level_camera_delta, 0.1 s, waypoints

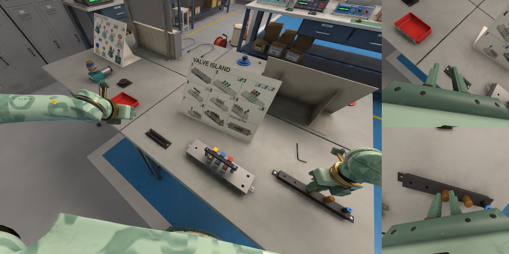R 450 552 150, 0 100 0, 99 0 -14, 18. L -251 424 407, 9 77 63, 99 0 -14, 30. Base. Camera 600, 0 78 62, 100 0 0

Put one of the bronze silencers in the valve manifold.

R498472500501501501482 L501500499500500500500 B500500501
